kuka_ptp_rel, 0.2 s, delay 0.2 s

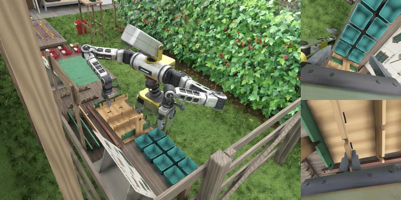R joints 101 52 -119 135 -99 71 95, 298 -179 93, -1 -1 -100, 21 98 -1, 7. L joints 106 87 -86 132 104 -104 -38, 291 330 245, 0 0 -100, 100 10 0, 110. Torso joints 466. Base. Camera 1059 843 1105, -61 -50 -61, -66 75 4

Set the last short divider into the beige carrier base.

R: PTP_REL {A1 -0.96, A2 -0.17, A3 -0.28, A4 -0.49, A5 -1.04, A6 -0.43, A7 0.11}
R: GRIP(0.4)
L: PTP_REL {A1 -0.06, A2 0.02, A3 -0.06, A4 -0.02, A5 -0.08, A6 0.07, A7 -0.06}
